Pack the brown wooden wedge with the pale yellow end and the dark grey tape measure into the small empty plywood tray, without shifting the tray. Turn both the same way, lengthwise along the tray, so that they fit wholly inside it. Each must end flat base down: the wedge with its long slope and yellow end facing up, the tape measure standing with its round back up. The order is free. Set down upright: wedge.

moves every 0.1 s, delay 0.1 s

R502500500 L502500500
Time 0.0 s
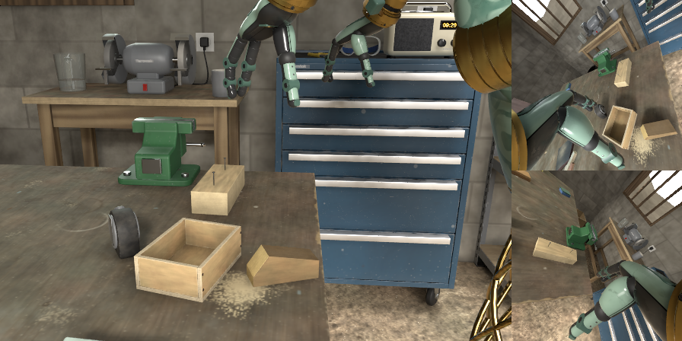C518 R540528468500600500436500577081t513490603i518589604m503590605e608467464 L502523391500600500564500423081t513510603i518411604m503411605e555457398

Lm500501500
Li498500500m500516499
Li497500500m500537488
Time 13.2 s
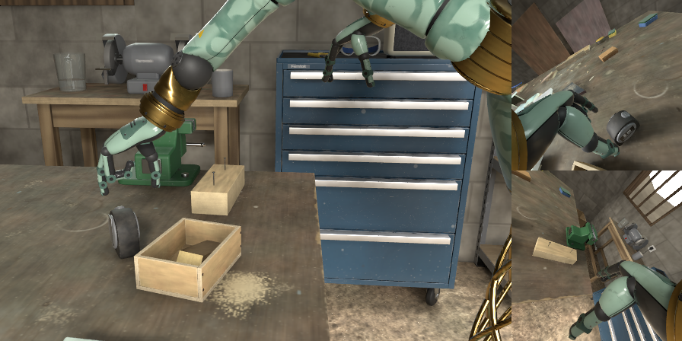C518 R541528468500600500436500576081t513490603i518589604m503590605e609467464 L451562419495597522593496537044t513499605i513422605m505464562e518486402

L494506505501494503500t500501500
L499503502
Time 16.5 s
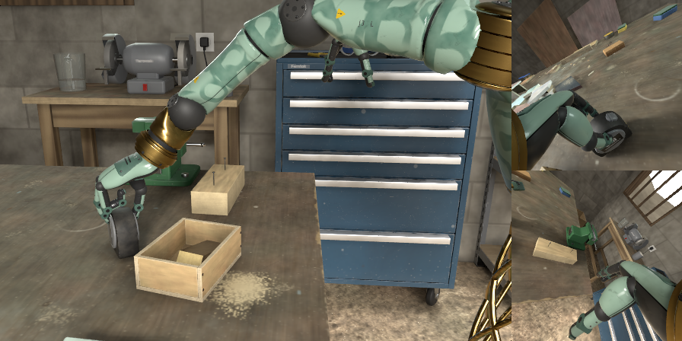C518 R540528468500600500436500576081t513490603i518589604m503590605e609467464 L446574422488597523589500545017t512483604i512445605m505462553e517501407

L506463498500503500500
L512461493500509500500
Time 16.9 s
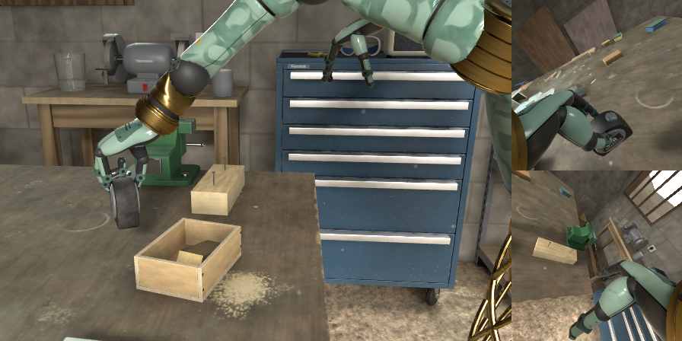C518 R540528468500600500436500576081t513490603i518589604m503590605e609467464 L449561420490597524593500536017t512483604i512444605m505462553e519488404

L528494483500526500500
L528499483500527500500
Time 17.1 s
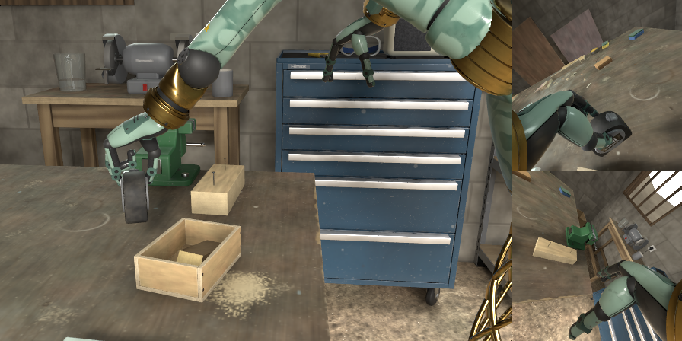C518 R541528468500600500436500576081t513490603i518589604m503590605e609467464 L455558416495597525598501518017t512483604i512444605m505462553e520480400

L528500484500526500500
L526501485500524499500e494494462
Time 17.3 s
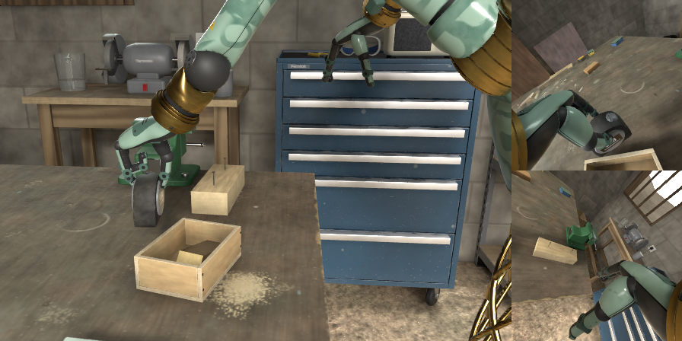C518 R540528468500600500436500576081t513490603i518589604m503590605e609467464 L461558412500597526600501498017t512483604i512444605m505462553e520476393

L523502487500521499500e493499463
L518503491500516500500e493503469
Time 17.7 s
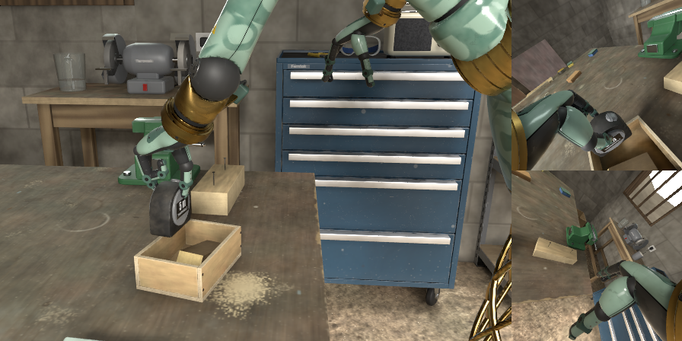C518 R540528467500600500436500576081t513490603i518589604m503590605e609467465 L469559407507597525595501470017t512483604i512445605m505462553e519473379

L505501499
hold
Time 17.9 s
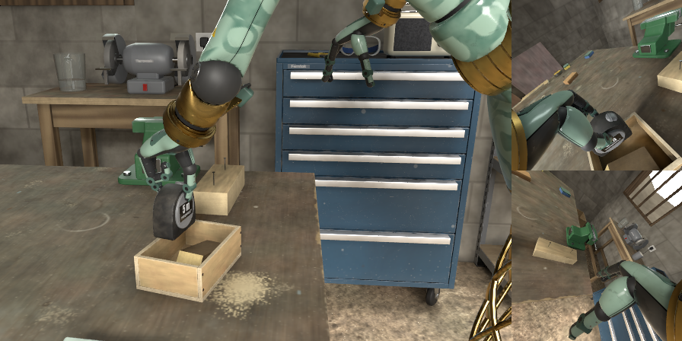C518 R540528468500600500436500576081t513490603i518589604m503590605e609467465 L470560407508597525594501467017t512483604i512445605m505462553e518474377

L503499500500500499500
hold
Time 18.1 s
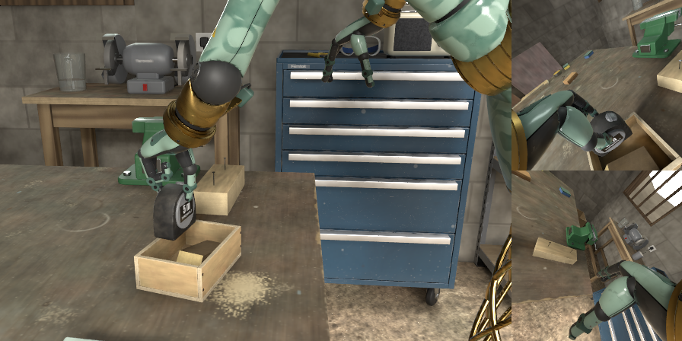C518 R540528468500600500436500576081t513490603i518589604m503590605e609467465 L470560407508597525594500467017t512483604i512445605m505462553e518474377

hold
L502499500
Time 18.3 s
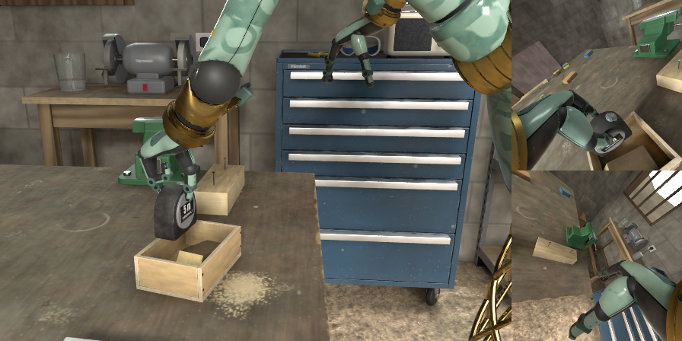C518 R540528468500600500436500576081t513490603i518589604m503590605e609467465 L470560407509596525594500467017t512483604i512445605m505462553e518474376

hold
hold
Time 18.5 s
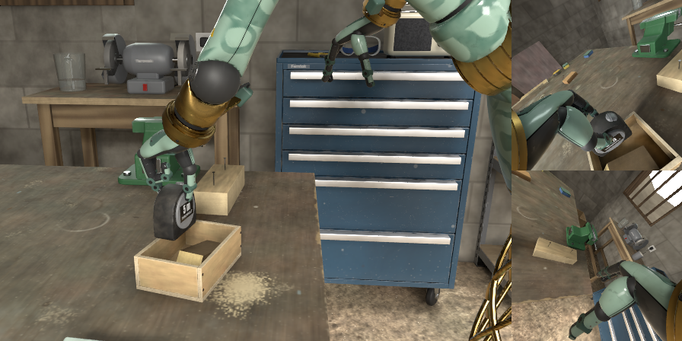C518 R540528468500600500436500576081t513490603i518589604m503590605e609467465 L470560407509596525594500467017t512483604i512445605m505462553e518474376

hold
hold
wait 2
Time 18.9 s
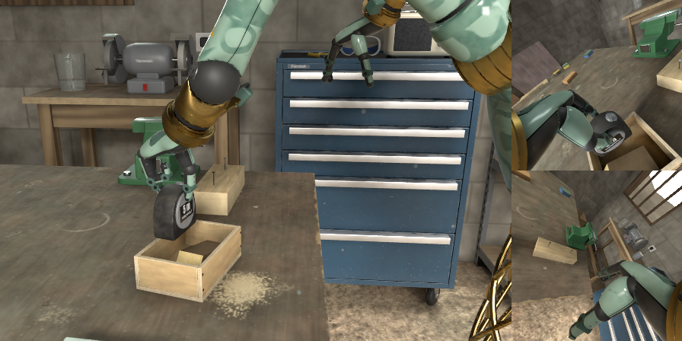C518 R540528468500600500436500576081t513490603i518589604m503590605e609467465 L470560407509596525594500467017t512483604i512445605m505462553e518474376

L503503501
L503507501500501501500
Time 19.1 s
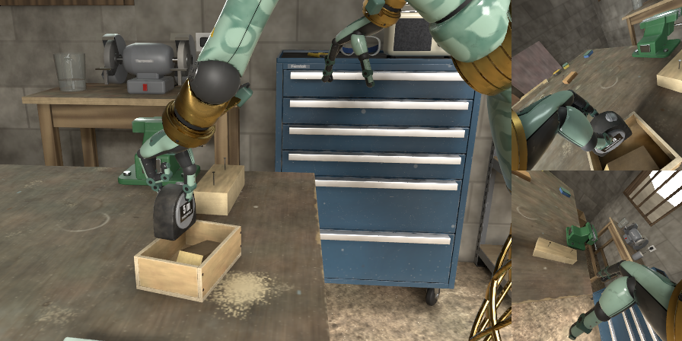C518 R540528468500600500436500576081t513490603i518589604m503590605e609467465 L470560407509596525594500467017t512483604i512445605m505462553e518474376

L503512500
L503516500
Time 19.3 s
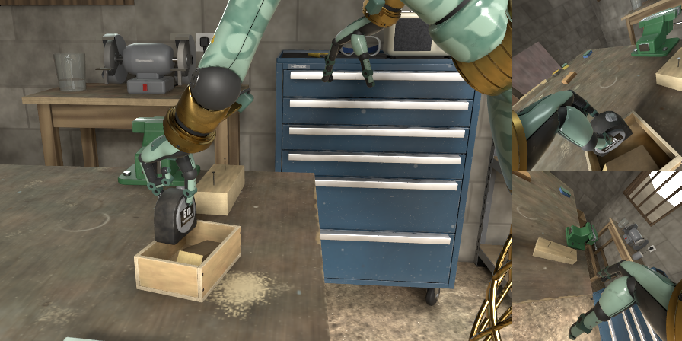C518 R540528468500600500436500576081t513490603i518589604m503590605e609467465 L470562407508597525594501466017t512483604i512444605m505462553e518475378

L503518500
L502519500
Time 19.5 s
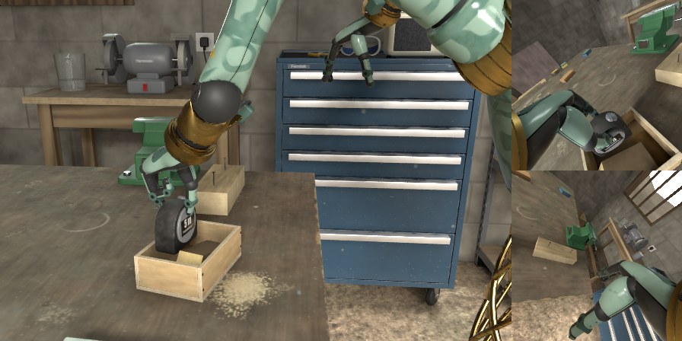C518 R540528468500600500436500576081t513490603i518589604m503590605e609467465 L470566407508597525594500466017t512483604i512445605m505462553e516477380

L502516499
L503512499
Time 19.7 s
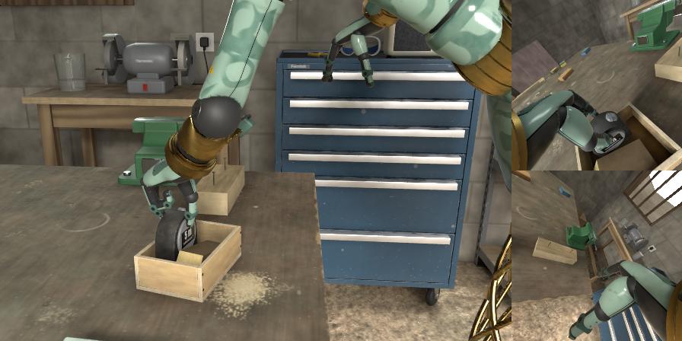C518 R540528468500600500436500576081t513490603i518589604m503590605e609467465 L470571407509597525594500466017t512483604i512445605m505462553e514481382

L502507500
L502504500
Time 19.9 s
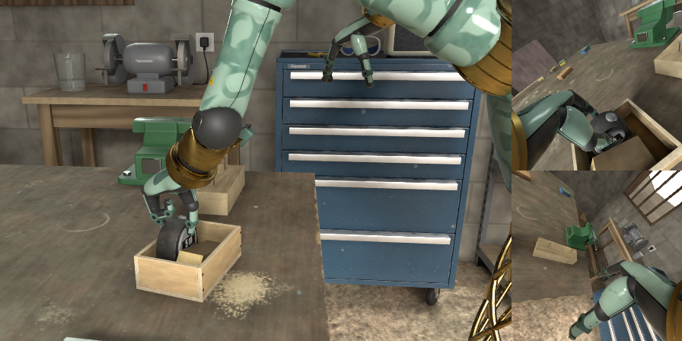C518 R540528468500600500436500576081t513490603i518589604m503590605e609467465 L470573407509597525594500466017t512483604i512445605m505462553e513483383

hold
hold
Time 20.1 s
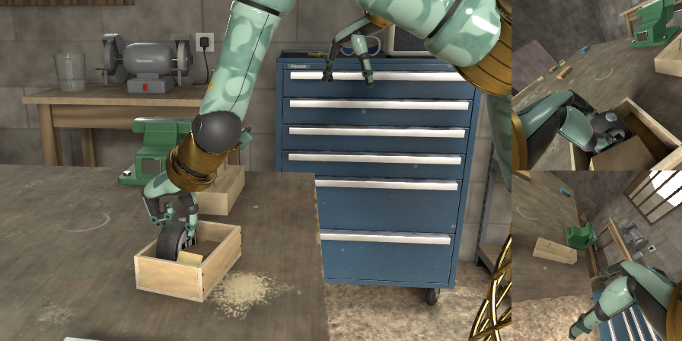C518 R541528468500600500436500576081t513490603i518589604m503590605e609467465 L470574407508597525594501466017t512483604i512444605m505462553e513484384

hold
hold
Lt501490498i502509498
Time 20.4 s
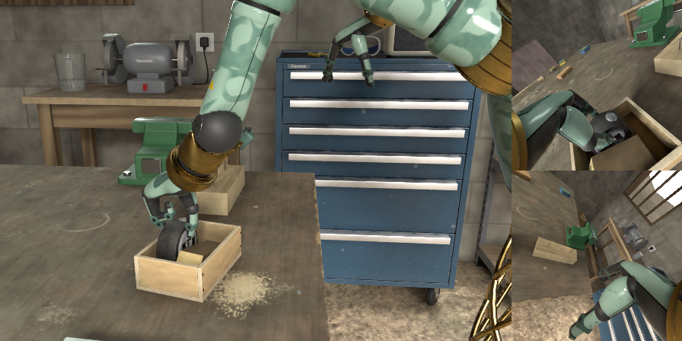C518 R540528468500600500436500576081t513490603i518589604m503590605e609467465 L470574407508597525594501466017t512483604i512444605m505462553e513484384

L502499500t500501500i500501500
L503498500t500502500i500499500
L504497499t500503500i500498500
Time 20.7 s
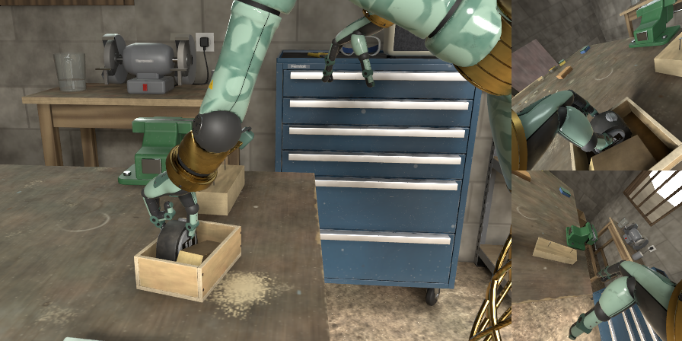C518 R540528468500600500436500576081t513490603i518589604m503590605e608467465 L470574407508597525594500466019t512485604i513443605m505462553e513484384

L504492499t500503500i500497500
L503485499t500507500i500491500m500501502
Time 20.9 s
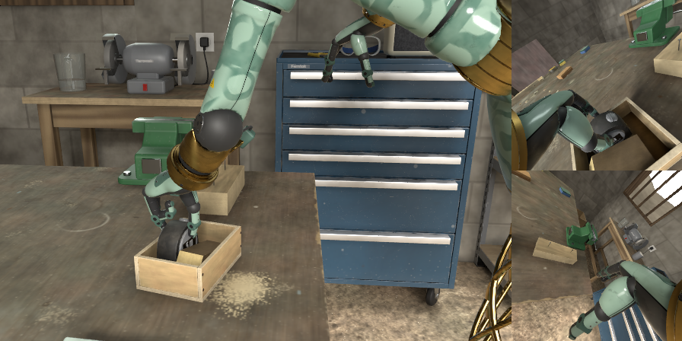C518 R540528468500600500436500576081t513490603i518589604m503590605e608467465 L471573407508597525594500466021t512486604i512442605m505462553e513484384

L503473500t500514500i500480500m500500505
L503462500t500513500i500480500m500501506
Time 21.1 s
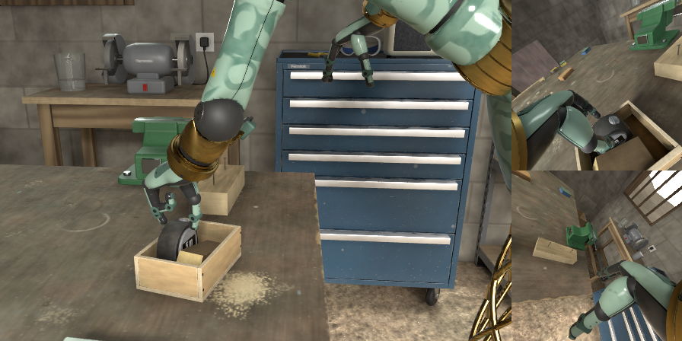C518 R540528468500600500436500576081t513490603i518589604m503590605e609467465 L471569407508597525594500466027t512490604i512437605m505463554e514481383

L503458500t501509500i501487500m500500505
L502462500m500500504
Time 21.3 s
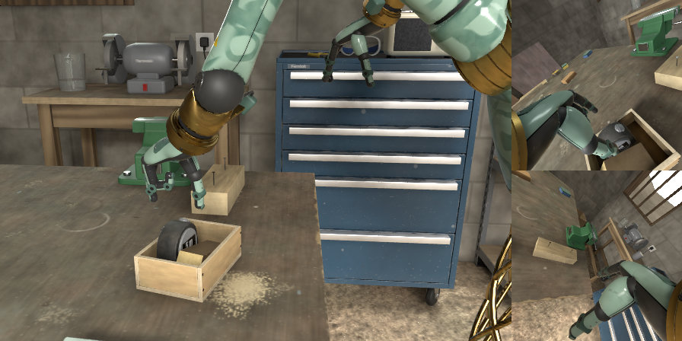C518 R541528468500600500436500576081t513490603i518589604m503590605e609467465 L471560407508597525594501466043t512499605i512422606m505463558e518475378

L501472500m500500503
L501483500
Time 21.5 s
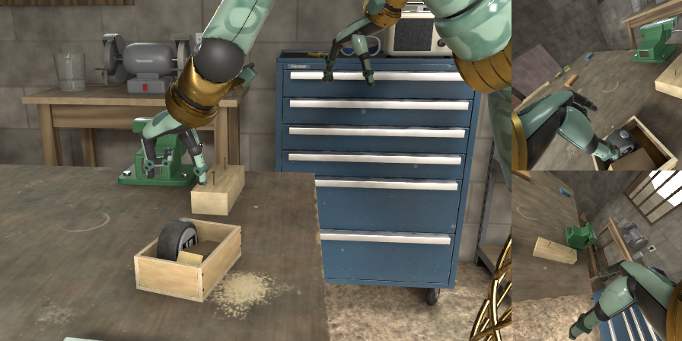C518 R541528468500600500436500576081t513490603i518589604m503590605e608467465 L471552407508597525594501466047t513501604i513420606m505463561e521471369

L502493500e498513476
L503498501e497509490
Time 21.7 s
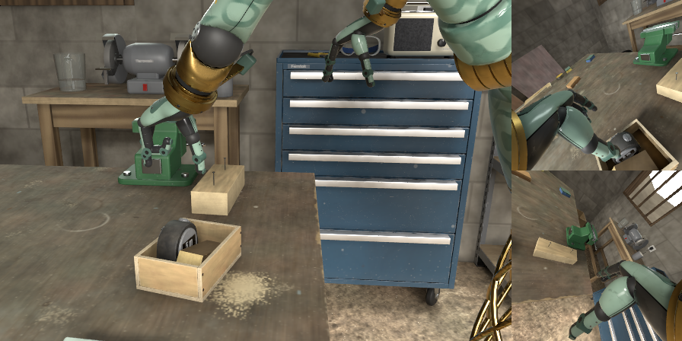C518 R540528467500600500436500576081t513490603i518589604m503590605e608467465 L471549407508597525594501466047t513501604i513420606m505463562e522473359

Le498505498
hold
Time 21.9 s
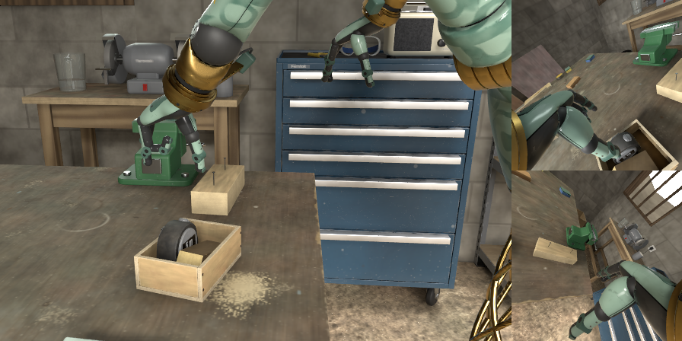C518 R540528468500600500436500576081t513490603i518589604m503590605e608467465 L471549407508597525594500466047t513501605i513420606m505463562e522475356

hold
hold
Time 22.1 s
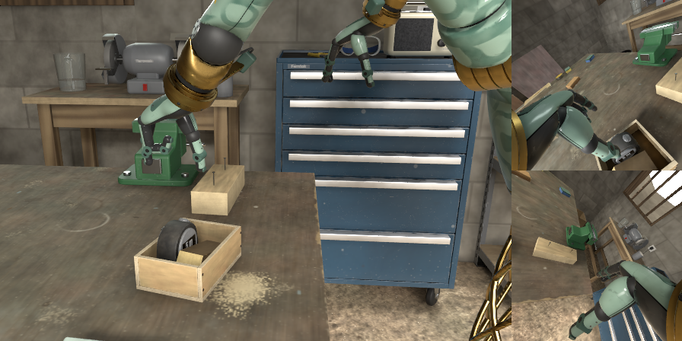C518 R541528468500600500436500577081t513490603i518589604m503590605e609467465 L471549407508597525594500466047t513501605i513420606m505463562e522475357

hold
hold
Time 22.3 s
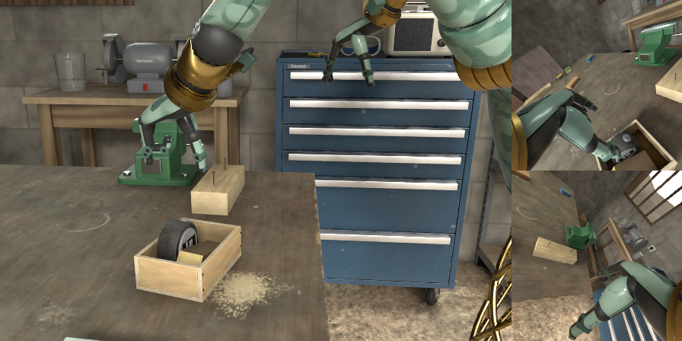C518 R541528468500600500436500577081t513490603i518589604m503590605e609467465 L471549407508597525594500466047t513501605i513420606m505463562e522475356

hold
hold
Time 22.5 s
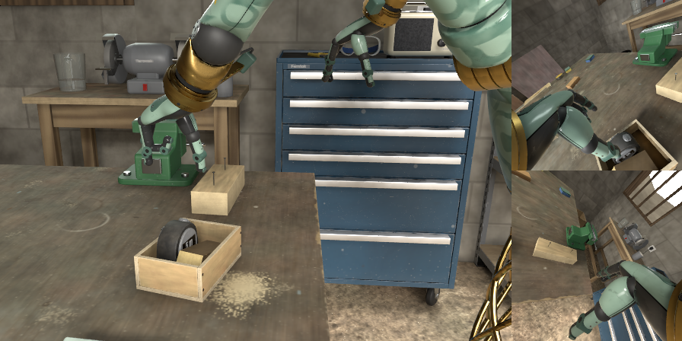C518 R540528468500600500436500576081t513490603i518589604m503590605e608467465 L471549407508597525594500466047t513501605i513420606m505463562e522475356

hold
hold
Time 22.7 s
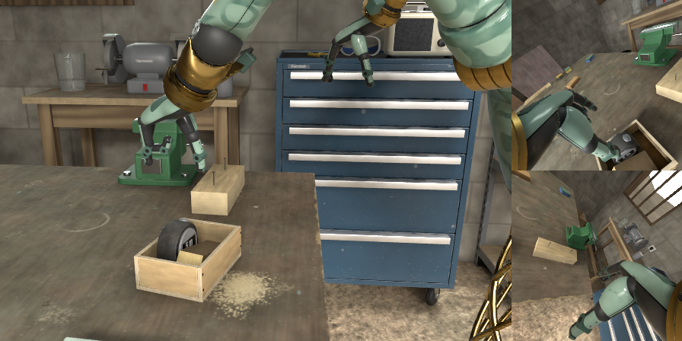C518 R540528468500600500436500576081t513490603i518589604m503590605e609467465 L471549407508597525594500466047t513501605i513420606m505463562e522475356

hold
hold
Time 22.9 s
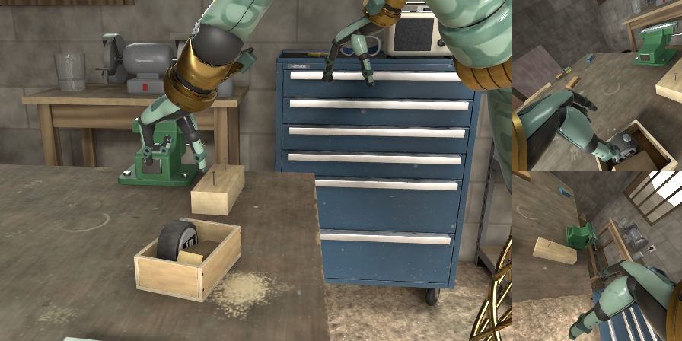C518 R541528468500600500436500577081t513490603i518589604m503590605e609467465 L471549407508597525594500466047t513501605i513420606m505463562e522475357

L502500500
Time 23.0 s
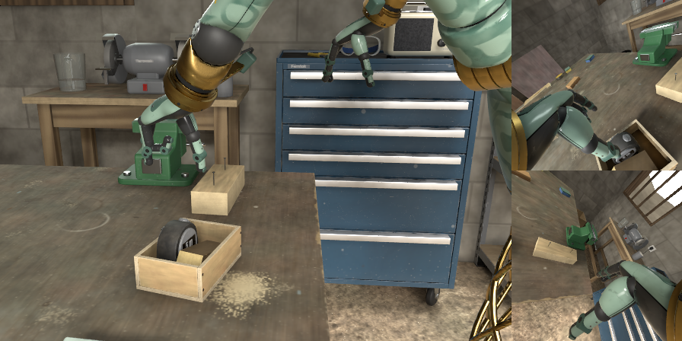C518 R541528468500600500436500576081t513490603i518589604m503590605e609467465 L471549407508597525594500466047t513501605i513420606m505463562e522475356

done
